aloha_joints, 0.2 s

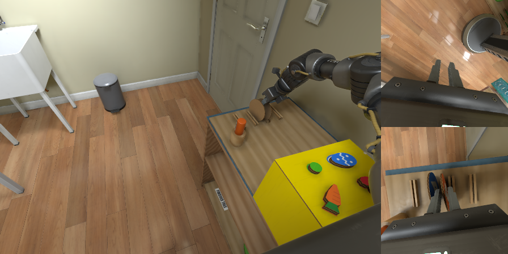R joints 90 50 -120 52 -40 17 -84, 671 -575 106, 41 6 -91, 13 -99 0, 18. L joints 143 47 -132 120 -74 29 -87, 437 365 349, 0 0 -100, -88 -48 0, 20. Torso joints 757. Base. Head -18 47. Camera 126 -25 673, 65 -21 -73, -31 -95 0
[2.493, 0.825, -2.307, 2.093, -1.288, 0.504, -1.523, 0.18, 1.566, 0.868, -2.091, 0.904, -0.701, 0.296, -1.467, 0.16, 0.757, 0.000, 0.000, 0.000, -0.316, 0.817]

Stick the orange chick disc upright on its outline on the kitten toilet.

[2.493, 0.824, -2.307, 2.093, -1.288, 0.504, -1.522, 0.18, 1.563, 0.869, -2.090, 0.904, -0.698, 0.295, -1.467, 0.16, 0.757, 0.000, 0.000, 0.001, -0.316, 0.817]
